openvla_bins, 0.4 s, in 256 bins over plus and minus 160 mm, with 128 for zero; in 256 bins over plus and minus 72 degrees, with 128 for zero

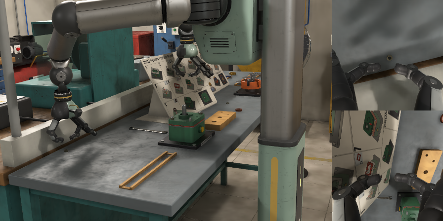R 94 -149 1917, 3 97 25, 94 6 -35, 24, tips 0 -22 129, 23 102 129, 0 20 130, -23 102 129. L -347 106 1525, 3 97 25, -74 19 -65, 24, tips 0 22 129, 23 -100 131, 0 -20 130, -23 -101 131. Base. Camera 511, -4 -97 -25

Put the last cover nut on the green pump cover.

128 128 128 128 128 128 49 128 128 128 128 128 128 128 128 128 128 128 128 126 144 132 127 87 117 48 128 128 128 128 128 128 128 128 128 128 128 128 128 128 128
